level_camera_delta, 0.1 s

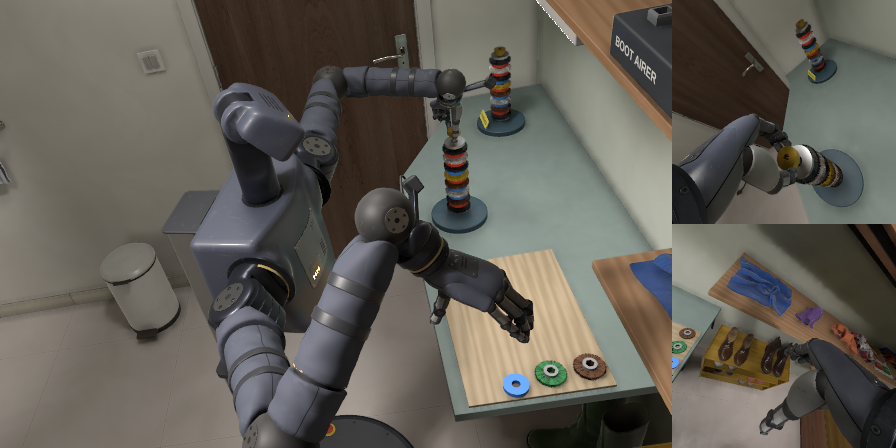R 79 676 590, 0 100 0, 98 0 -22, 96, tips 15 -12 123, 21 106 124, 4 106 125, -13 107 122, -28 104 102. L 164 944 1520, 0 100 0, 5 0 -100, 30, tips 15 -23 124, 24 -69 125, 6 -69 125, -10 -43 56, -22 -42 51. Camera 1256, -11 62 77, 98 18 0

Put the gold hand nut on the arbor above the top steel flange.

R499500500 L499506500500500500485t502483496i499509498m500508497r500500500l501501501
